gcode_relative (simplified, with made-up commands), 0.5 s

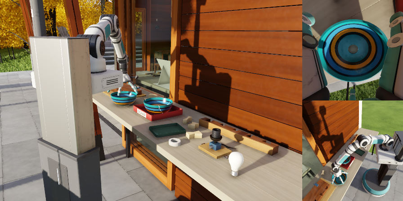R 640 331 91, 0 0 -100, -98 21 0, 158, tips 0 -117 127, 112 -36 129, 69 95 129, -69 95 129, -113 -37 128. Base. Camera -669 -878 547, 78 57 -28, 59 -81 1

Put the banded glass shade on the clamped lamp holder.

G91 G1 X-6.0 Y1.9 Z-20.1 A-0.1 B0.1 C0.5 S158.1
